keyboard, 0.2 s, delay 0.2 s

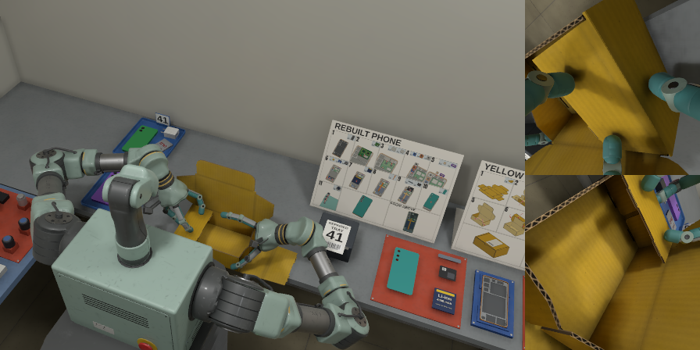R -6 1277 1014, -83 48 30, 7 -44 90, 142, tips 0 -92 141, 77 44 142, -80 46 140. L -153 1273 1067, 44 88 -17, -83 47 31, 69, tips 0 42 146, 37 -22 146, -37 -22 146. Base. Camera 2151, 4 71 71, 100 -6 0

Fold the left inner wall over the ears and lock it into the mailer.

L> f10 w1 i3 j7 x29 thumb 0 4 2 index 6 -3 3 middle -6 -4 3
